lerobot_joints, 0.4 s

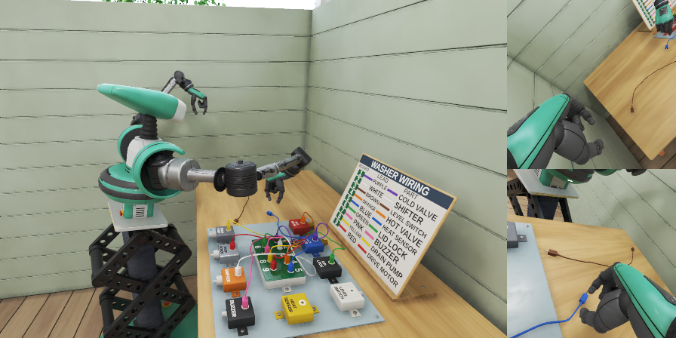R joints 109 60 -99 84 131 -90 -87, 481 -269 92, -5 -2 -100, -35 94 0, 16, tips 15 26 124, 15 69 125, 7 44 74, -10 40 66, -21 39 60. L joints 135 78 -76 91 109 -101 -8, 423 386 379, 0 -1 -100, -85 52 0, 16, tips 15 -25 124, 16 -68 125, 7 -43 74, -10 -40 65, -21 -39 60. Torso joints 206. Base. Camera -155 -1183 594, 48 82 -32, 86 -51 0
{"right_j1.pos": 108.5, "right_j2.pos": 60.1, "right_j3.pos": -99.5, "right_j4.pos": 83.8, "right_j5.pos": 131.4, "right_j6.pos": -89.7, "right_j7.pos": -86.5, "right_grip.pos": 16, "right_thumb_x.pos": 15.3, "right_thumb_y.pos": 25.6, "right_thumb_z.pos": 124.2, "right_index_x.pos": 15.4, "right_index_y.pos": 68.6, "right_index_z.pos": 125.3, "right_middle_x.pos": 6.7, "right_middle_y.pos": 43.9, "right_middle_z.pos": 73.9, "right_ring_x.pos": -10.0, "right_ring_y.pos": 40.2, "right_ring_z.pos": 65.9, "right_little_x.pos": -21.0, "right_little_y.pos": 39.5, "right_little_z.pos": 59.7, "left_j1.pos": 134.8, "left_j2.pos": 77.8, "left_j3.pos": -76.0, "left_j4.pos": 91.3, "left_j5.pos": 109.4, "left_j6.pos": -101.1, "left_j7.pos": -7.8, "left_grip.pos": 16, "left_thumb_x.pos": 15.2, "left_thumb_y.pos": -25.1, "left_thumb_z.pos": 124.1, "left_index_x.pos": 15.5, "left_index_y.pos": -68.3, "left_index_z.pos": 125.1, "left_middle_x.pos": 6.5, "left_middle_y.pos": -43.4, "left_middle_z.pos": 73.9, "left_ring_x.pos": -9.5, "left_ring_y.pos": -40.2, "left_ring_z.pos": 65.5, "left_little_x.pos": -21.4, "left_little_y.pos": -38.9, "left_little_z.pos": 59.9, "t1.pos": 206.0, "forward.pos": 0.0, "left.pos": 0.0, "turn_left.pos": 0.0}

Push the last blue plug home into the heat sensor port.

{"right_j1.pos": 110.8, "right_j2.pos": 67.5, "right_j3.pos": -101.0, "right_j4.pos": 91.1, "right_j5.pos": 130.5, "right_j6.pos": -77.6, "right_j7.pos": -63.2, "right_grip.pos": 16, "right_thumb_x.pos": 15.2, "right_thumb_y.pos": 25.8, "right_thumb_z.pos": 124.2, "right_index_x.pos": 15.4, "right_index_y.pos": 68.2, "right_index_z.pos": 125.2, "right_middle_x.pos": 6.6, "right_middle_y.pos": 44.0, "right_middle_z.pos": 74.1, "right_ring_x.pos": -10.0, "right_ring_y.pos": 40.2, "right_ring_z.pos": 65.5, "right_little_x.pos": -20.7, "right_little_y.pos": 39.5, "right_little_z.pos": 59.8, "left_j1.pos": 134.8, "left_j2.pos": 77.8, "left_j3.pos": -75.9, "left_j4.pos": 91.2, "left_j5.pos": 109.4, "left_j6.pos": -101.1, "left_j7.pos": -7.8, "left_grip.pos": 16, "left_thumb_x.pos": 15.7, "left_thumb_y.pos": -25.9, "left_thumb_z.pos": 124.4, "left_index_x.pos": 15.2, "left_index_y.pos": -68.8, "left_index_z.pos": 125.1, "left_middle_x.pos": 6.5, "left_middle_y.pos": -43.4, "left_middle_z.pos": 73.9, "left_ring_x.pos": -9.5, "left_ring_y.pos": -40.2, "left_ring_z.pos": 65.2, "left_little_x.pos": -21.2, "left_little_y.pos": -38.9, "left_little_z.pos": 60.0, "t1.pos": 205.7, "forward.pos": 0.0, "left.pos": 0.1, "turn_left.pos": 0.0}
